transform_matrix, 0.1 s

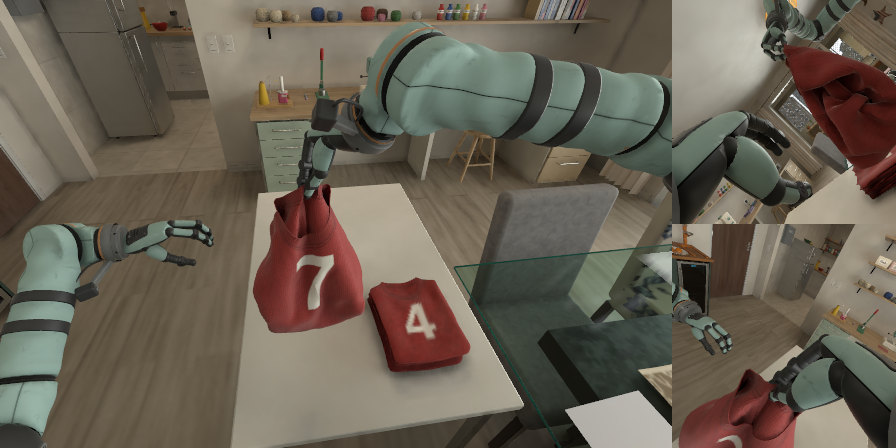R 442 -20 512, -6 39 -92, 97 26 4, 0, tips 11 34 104, 18 38 104, 3 40 105. L 522 183 341, 13 -70 -71, -13 69 -71, 44, tips 13 -11 104, 17 -68 105, 3 -68 105. Base. Head -8 38. Camera 90 -11 737, 76 -11 -63, -14 -99 0
right matrix: -0.253 0.965 -0.063 0.442 0.884 0.257 0.390 -0.020 0.393 0.043 -0.919 0.512; gripper: 0.000; thumb: 0.011 0.034 0.104; index: 0.018 0.038 0.104; middle: 0.003 0.040 0.105
left matrix: -0.983 -0.129 0.129 0.522 -0.182 0.695 -0.696 0.183 0.000 -0.707 -0.707 0.341; gripper: 0.044; thumb: 0.013 -0.011 0.104; index: 0.017 -0.068 0.105; middle: 0.003 -0.068 0.105
base: 0.000 0.000 0.000
head: -0.139 0.665

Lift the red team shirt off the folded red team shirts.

right matrix: -0.375 0.926 -0.051 0.444 0.852 0.366 0.374 -0.019 0.365 0.096 -0.926 0.513; thumb: 0.019 0.073 0.077; index: 0.013 0.012 0.086; middle: 0.005 0.026 0.096
